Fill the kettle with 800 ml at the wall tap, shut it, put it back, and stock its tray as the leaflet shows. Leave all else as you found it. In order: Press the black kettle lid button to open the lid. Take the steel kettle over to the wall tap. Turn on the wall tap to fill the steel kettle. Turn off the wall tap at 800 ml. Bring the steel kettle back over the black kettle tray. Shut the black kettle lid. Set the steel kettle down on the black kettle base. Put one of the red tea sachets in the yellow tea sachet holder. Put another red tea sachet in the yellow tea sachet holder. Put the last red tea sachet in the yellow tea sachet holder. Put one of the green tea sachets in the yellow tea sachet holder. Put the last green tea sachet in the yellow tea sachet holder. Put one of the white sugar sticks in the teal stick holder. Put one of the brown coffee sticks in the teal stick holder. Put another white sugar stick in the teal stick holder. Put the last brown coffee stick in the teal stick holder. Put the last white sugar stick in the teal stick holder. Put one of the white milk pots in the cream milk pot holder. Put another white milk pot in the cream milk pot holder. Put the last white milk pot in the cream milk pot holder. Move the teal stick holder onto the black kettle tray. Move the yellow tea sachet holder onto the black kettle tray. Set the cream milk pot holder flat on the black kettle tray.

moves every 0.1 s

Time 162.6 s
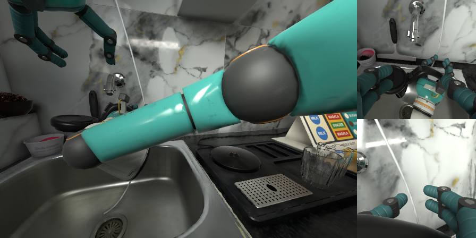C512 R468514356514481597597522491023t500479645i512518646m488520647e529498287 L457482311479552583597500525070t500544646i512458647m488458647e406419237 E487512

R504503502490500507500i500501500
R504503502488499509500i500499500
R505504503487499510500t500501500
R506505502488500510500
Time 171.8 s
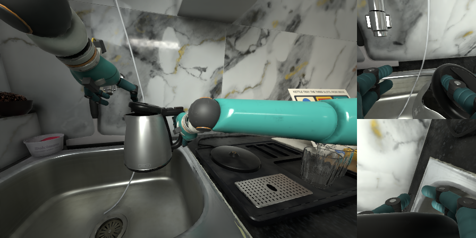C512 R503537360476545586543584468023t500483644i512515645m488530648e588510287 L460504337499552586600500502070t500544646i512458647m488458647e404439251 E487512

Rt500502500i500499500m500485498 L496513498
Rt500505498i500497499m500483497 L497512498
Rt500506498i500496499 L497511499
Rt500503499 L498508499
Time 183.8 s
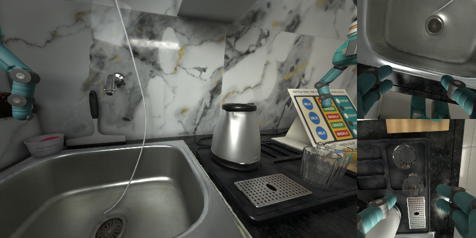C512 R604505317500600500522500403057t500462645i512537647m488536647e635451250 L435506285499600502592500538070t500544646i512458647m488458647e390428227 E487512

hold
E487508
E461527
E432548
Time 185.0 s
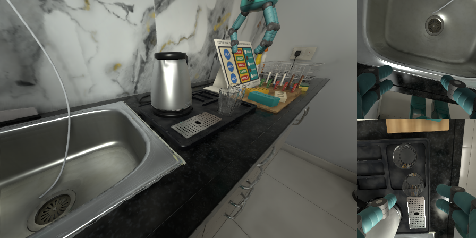C530 R554497353500600500562500421057t500462645i512537647m488536647e611443305 L416498251498600501567500574070t500544646i512458647m488458647e400420180 E462530

hold
hold
B500499500
B500496500
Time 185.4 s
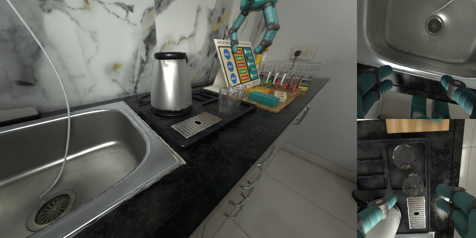C530 R554497353500600500562500422057t500462645i512537647m488536647e611443305 L416498251499600501567500574070t500544646i512458647m488458647e400420180 E462530

B500493500
B499490500
B499487499
B499484499
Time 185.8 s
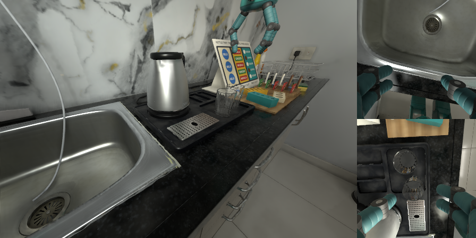C530 R554497353500600500562500422057t500462645i512537647m488536647e611443305 L416498251499600501567500574070t500544646i512458647m488458647e400420180 E462530

B499482499
B499479499
B499476499
B498474499
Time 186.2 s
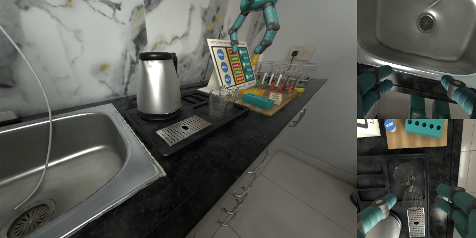C530 R554497353500600500562500422057t500462645i512537647m488536647e611443305 L416498251499600501567500574070t500544646i512458647m488458647e400420180 E462530

B498472499
B498470499
B499468499
B499466499
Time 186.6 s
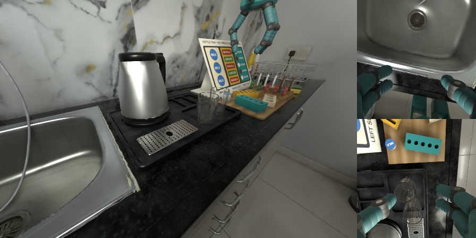C530 R554497353500600500562500422057t500462645i512537647m488536647e611443305 L416498251499600501567500574070t500544646i512458647m488458647e400420180 E462530

B498465499
B497464499
B498463499
B498462498
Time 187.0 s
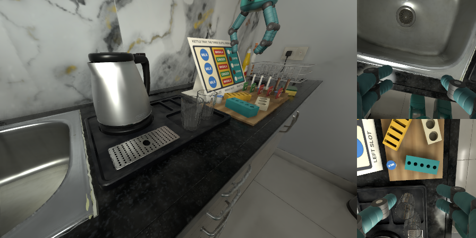C530 R554497353500600500562500422057t500462645i512537647m488536647e611443305 L416498251498600501567500574070t500544646i512458647m488458647e399420180 E462530

B498461498
B498462499
B498462499
B498462499
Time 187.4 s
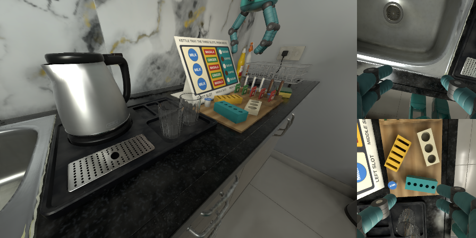C530 R554497353500600500562500422057t500462645i512537647m488536647e611443305 L416498251498600501567500574070t500544646i512458647m488458647e399420180 E462530

B498461498
B497462498
B497464499
B498465499
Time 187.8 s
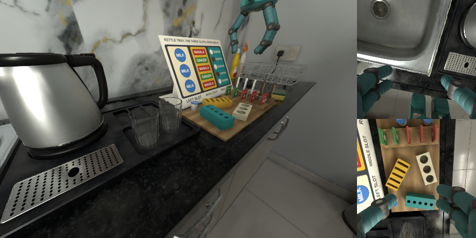C530 R554497353500600500562500422057t500462645i512537647m488536647e611443305 L416498251498600501567500574070t500544646i512458647m488458647e399420180 E462530

B499466499
B498468499
B498470499
B498472499
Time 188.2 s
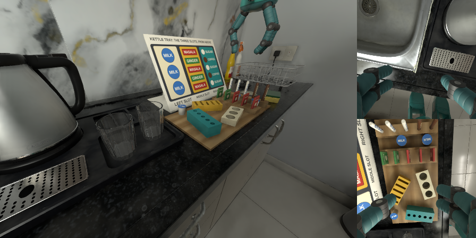C530 R554497353500600500562500422057t500462645i512537647m488536647e611443305 L416498251498600501567500574070t500544646i512458647m488458647e399420180 E462530

B499474499
B499476499
B499479499
B499482499
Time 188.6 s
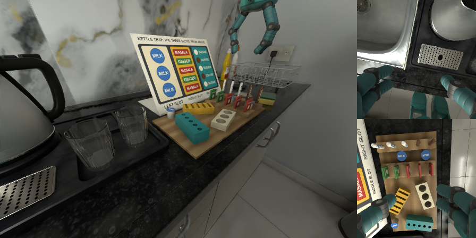C530 R554497353500600500562500422057t500462645i512537647m488536647e611443305 L416498251498600501567500574070t500544646i512458647m488458647e399420180 E462530

B499484499
B499487500
B499490500
B500493500
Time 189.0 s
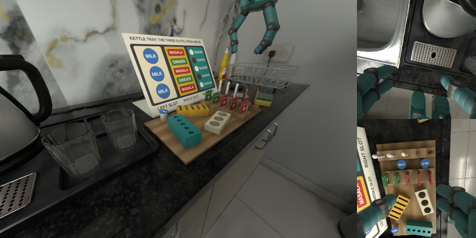C530 R554497353500600500562500422057t500462645i512537647m488536647e611443305 L416498251498600501567500574070t500544646i512458647m488458647e399420180 E462530

B500496500
hold
hold
R493510501499500499500t500502500i500497500m500498500
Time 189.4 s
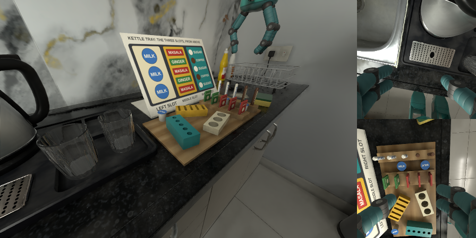C530 R554497353500600500562500422057t500462645i512537647m488536647e611443305 L416498251498600501567500574070t500544646i512458647m488458647e400420180 E462530

R486523504498499499500t500511500i500489500m500489500
R482535505498499498500t500512500i500488500m500488500
R482543505498499498500t500508500i500493500m500493500
R486547503498499498500t500504499i500497499m500497499
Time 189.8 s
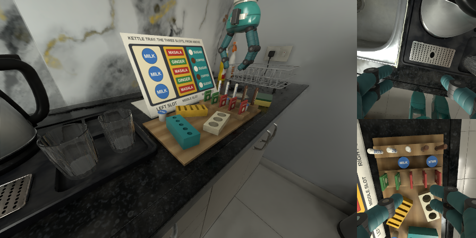C530 R547511354503600497563495422036t500472646i512526647m488526647e605448311 L416498251498600501567500574070t500544646i512458647m488458647e400420180 E462530

R490545502498499499500t500503500i500497500m500497500
R495534501t500502500i500498500m500498500
R499522501t500505499i500496499m500496499
R500512500t500501500i500499500m500499500
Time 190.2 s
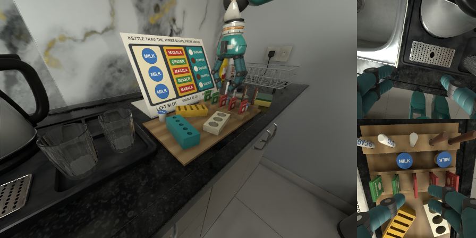C530 R544527355504600495563493423031t500476645i512524646m488524646e601453315 L416498251498600501567500574070t500544646i512458647m488458647e400420180 E462530

R500507499t500504499i500497499m500497499
Rt500501500i500500501m500500501
R500501500t500499501
hold
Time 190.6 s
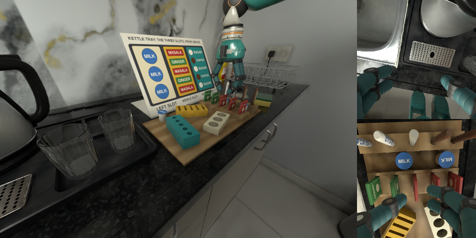C530 R544529355504600495564493423029t500477645i512523647m488523647e601454315 L416498251498600501567500574070t500544646i512458647m488458647e400420180 E462530

hold
hold
R500499500500500499500
R500502500t500506500i500494500m500495500
R501507501
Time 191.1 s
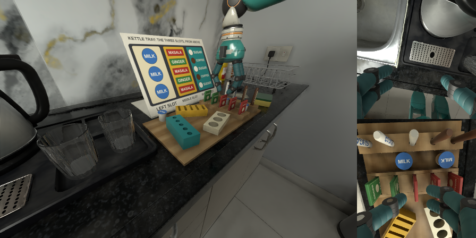C530 R544529355505600495563493423024t500479646i512520647m488521647e601454315 L416498251498600501567500574070t500544646i512458647m488458647e400420180 E462530

R502511501t500506500i500494500m500494500
R501511500t500506500i500494500m500494500
R500509500t500506500i500494500m500494500
R500506500t500506500i500494500m500494500
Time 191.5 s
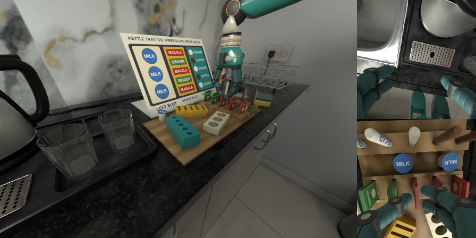C530 R545533355505600495563493423010t500486646i512513647m488514647e600456316 L416498251498600501567500574070t500544646i512458647m488458647e400420180 E462530

R500503500t500506500i500494500m500494500
Rt500506500i500494500m500494500
Rt500506500i500494500m500494500
Rt500503499i500497499m500498499
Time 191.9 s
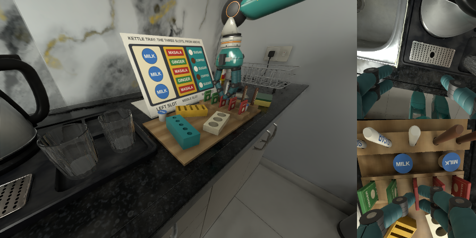C530 R545534355505600495563493423002t500490647i512509648m488510648e600456316 L416498251498600501567500574070t500544646i512458647m488458647e400420180 E462530

Rt500506496i500495497m500496497
R500501500t500509495i500493496m500493496
R500495500500499500500
R499484499
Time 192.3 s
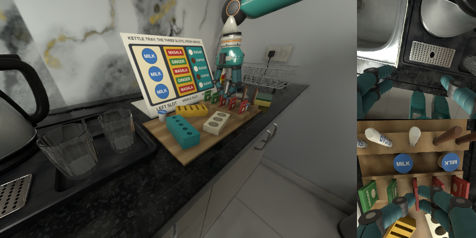C530 R545532355505600495564493424001t500491646i512509647m488509647e600456316 L416498251498600501567500574070t500544646i512458647m488458647e400420180 E462530

R491478497500493500500
R477479493499484500500e488495506
R464484490499476500500e479499511
R454488488500470500500e472503514
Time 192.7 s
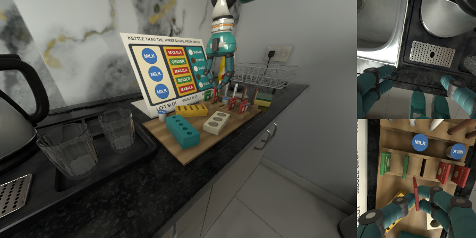C530 R533524352506600496583493444001t500491646i512509647m488509647e596454318 L416498251498600501567500574070t500544646i512458647m488458647e400420180 E462530

R450492486500467500500
R449495484500466500500
R452497485500468500500
R454499487500470500500
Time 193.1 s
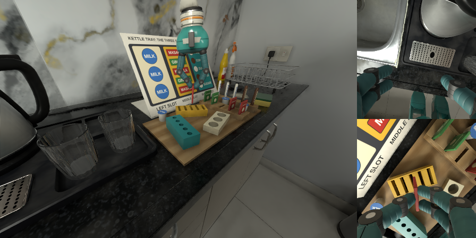C530 R511522345508600499599492491001t500491646i512509647m488509647e580457324 L415498251498600501567500574070t500544646i512458647m488458647e400420180 E462530

R464503490500476500500
R480507494500485500500
R491507497500492501500
R497505499500496501500
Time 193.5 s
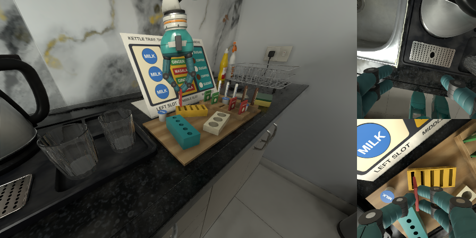C530 R503524343507600501599493512001t500491646i512509647m488509647e571460326 L416498251498600501567500574070t500544646i512458647m488458647e400420180 E462530

R498503499500498500500
hold
hold
hold
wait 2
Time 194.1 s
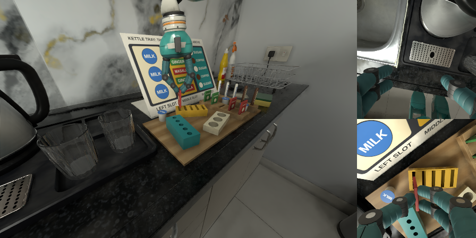C530 R502525343508600501599492513001t500491646i512509647m488509647e571460326 L416498251498600501567500574070t500544646i512458647m488458647e400420180 E462530

R501503503500503501500
R501506505501506501500
R501508503501504501500
R500509501
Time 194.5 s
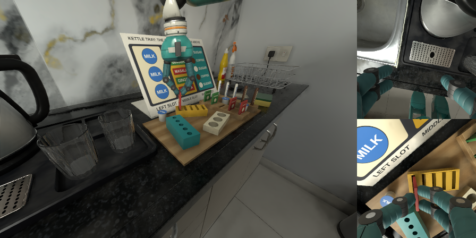C530 R503528344506600501599494508001t500491646i512509647m488509647e571461326 L416498251498600501567500574070t500544646i512458647m488458647e400420180 E462530

R500510500
R499510500
R500510500
R500510500
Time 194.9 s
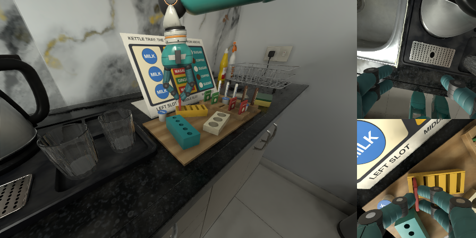C530 R503532344506600501599494508001t500491646i512509647m488509647e571463326 L416498251498600501567500574070t500544646i512458647m488458647e400420180 E462530

R500507500
R500504500
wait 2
Rt500507497i500495498m500495498
R500501500t500502499i500498499m500498499
Rt500499500i500501500m500501500
Rt500498500i500502500m500502500
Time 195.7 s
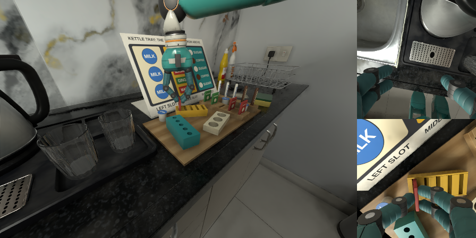C530 R503534344506600502599494508003t500489646i512510647m488511647e571464327 L416498251498600501567500574070t500544646i512458647m488458647e400420180 E462530

Rt500497500i500503500m500503500
R500499500500501500500t500496500i500504500m500504500
R502490500500503500500t500488500i500511500m500511500
R507481500500506500500t500489500i500511500
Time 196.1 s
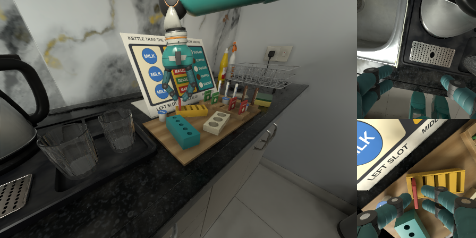C530 R503531344506600501600494505018t500481646i512517647m488518647e571464326 L416498251498600501567500574070t500544646i512458647m488458647e400420180 E462530

R523481502500513500500
R541485503499521500500
R552490504499527500500e543484487
R555493505500530500500m500501500e544482483
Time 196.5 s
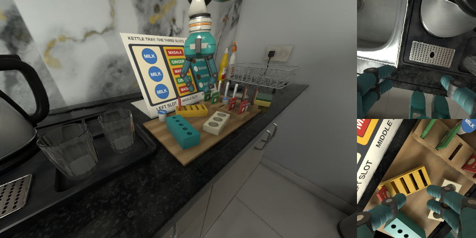C530 R522525345506600499596494471029t500476646i512523647m488522647e585457323 L416498251499600501567500574070t500544646i512458647m488458647e399420180 E462530

R556496504500531499500
R554498504499531499500
R550501504499529500500
R545504504499525500500
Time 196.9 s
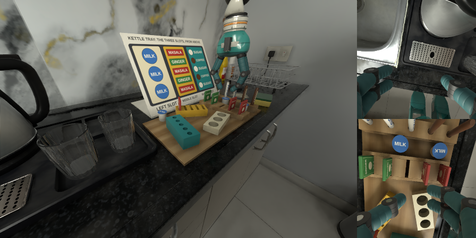C530 R545525347505600495573493432029t500476646i512523647m488523647e603451313 L416498251499600501567500574070t500544646i512458647m488458647e399420180 E462530

R528507502500516500500
R512510501500508500500
R504509500500504499500
R502505500500502499500
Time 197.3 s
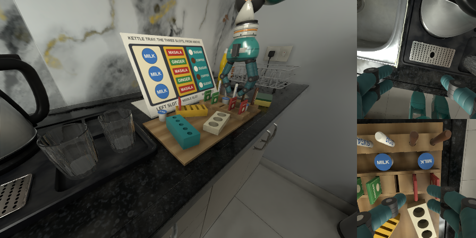C530 R551528348505600495564493423029t500476646i512523647m488523647e608450310 L415498251499600501567500574070t500544646i512458647m488458647e400420180 E462530

hold
hold
hold
hold
R500506500t500506500i500494500m500495500
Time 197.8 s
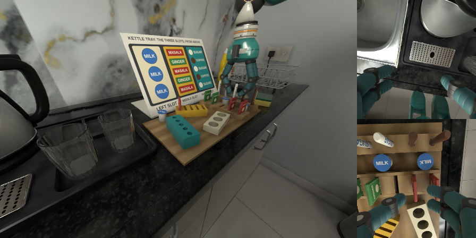C530 R551528348505600495564493423029t500476646i512523647m488523647e608450310 L416498251498600501567500574070t500544646i512458647m488458647e400420180 E462530

R500511500
R500512500t500506500i500494500m500495500
R500511501500501501500t500506500i500494500m500495500
R501508500t500506500i500494500m500495500
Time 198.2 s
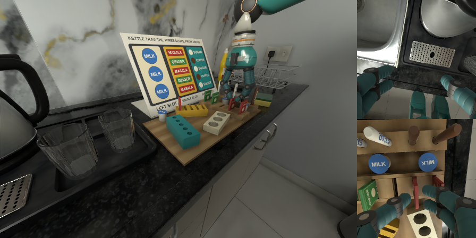C530 R551533348504600495563493423016t500483646i512516647m488517647e607452311 L416498251498600501567500574070t500544646i512458647m488458647e400420180 E462530

R501505500500500500500t500506500i500494500m500495500
Rt500506500i500494500m500495500
Rt500506500i500494500m500495500
Rt500506500i500494500m500495500
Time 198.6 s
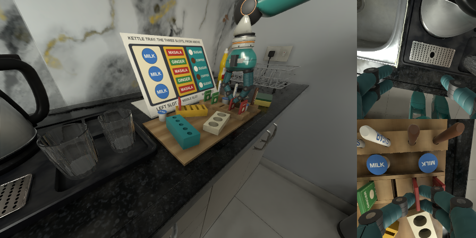C530 R551534348504600495563493423003t500490646i512510648m488511647e607452311 L416498251498600501567500574070t500544646i512458647m488458647e400420180 E462530

Rt500500499i500499499m500494500
Rt500504498i500496498m500497499
R500499500t500508496i500493497m500496497
R500490500t500512495i500491497m500495497
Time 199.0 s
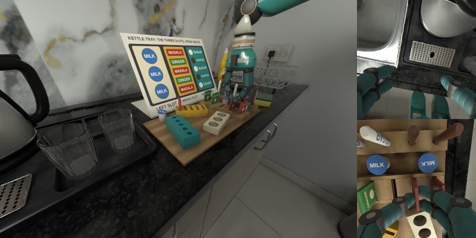C530 R551534348504600494563493423001t500491646i512509647m488510647e607452311 L416498251498600501567500574070t500544646i512458647m488458647e400420180 E462530

R497481500500498500500
R488480499500490500500t500510496
R476483498500480500500t500509496
R463487498500473500500i500492496m500494497
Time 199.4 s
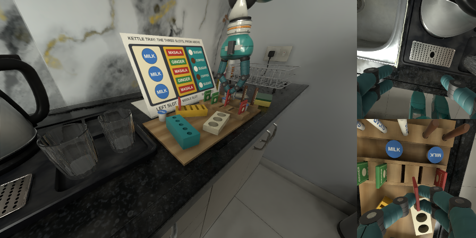C530 R543525347505600496578493438001t500491646i512509647m488510647e605451312 L416498251498600501567500574070t500544646i512458647m488458647e399420180 E462530

R455490498500468500500
R453494497500466500500e465507520
R453496497500466500500
R456498497500469500500
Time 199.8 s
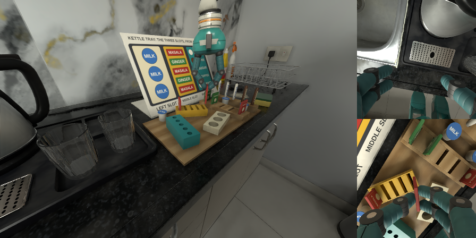C530 R523523346507600499599493484001t500492646i512509647m488510646e591455321 L416498251498600501567500574070t500544646i512458647m488458647e400420180 E462530

R462501497500472500500
R475505498500480500500
R489508499500489501500
R496507500500495501500
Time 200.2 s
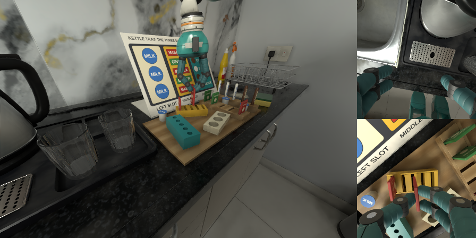C530 R514525345507600500599493510001t500492646i512509647m488510646e581458324 L416498251498600501567500574070t500544646i512458647m488458647e400420180 E462530

R498504500500498500500
R499501500500499500500
R500500500
hold
hold
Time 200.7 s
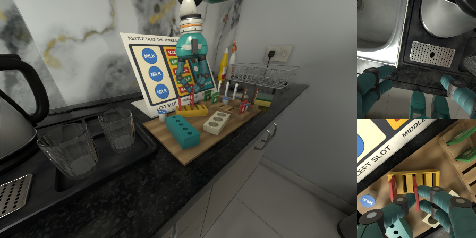C530 R513526345507600501599493512001t500492646i512509647m488510646e580459324 L416498251498600501567500574070t500544646i512458647m488458647e400420180 E462530

hold
R500502500500503499500
R499504500500506499500
R499506500500505500500
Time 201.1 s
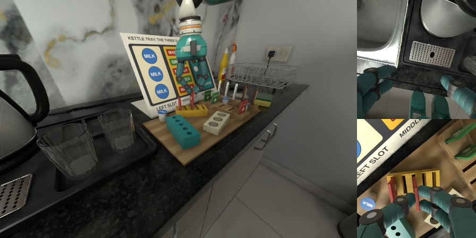C530 R513526345508600500599492508001t500492646i512509647m488510646e580459325 L416498251498600501567500574070t500544646i512458647m488458647e400420180 E462530

R500507500
R500508500
R500510500
R500511500
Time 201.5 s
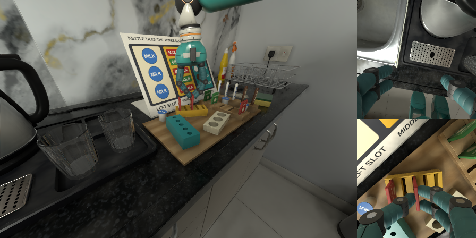C530 R513531345507600500600493506001t500492646i512509647m488510646e580461325 L416498251498600501567500574070t500544646i512458647m488458647e400420180 E462530

R500510500
R500506500
R500503500
hold
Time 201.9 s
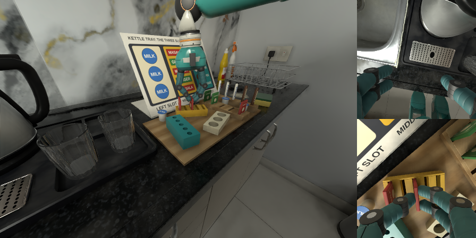C530 R513533345507600500600493506001t500492646i512509647m488510646e579462325 L416498251498600501567500574070t500544646i512458647m488458647e400420180 E462530

hold
hold
R500501499t500505498i500496499m500497499
Rt500501500i500499500m500499500
R500501500t500498500i500501500m500501500
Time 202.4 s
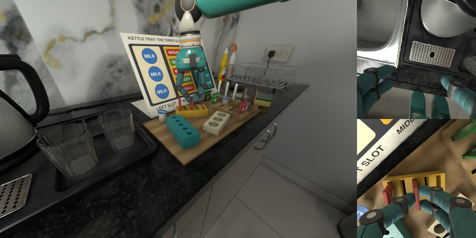C530 R513534345507600500600493506002t500491646i512510647m488511647e579462325 L416498251498600501567500574070t500544646i512458647m488458647e400420180 E462530

Rt500497500i500503500m500503500
Rt500496499i500504499m500504499
R500499500t500491500i500508500m500508500
R501491500500502500500t500487499i500512499m500511500
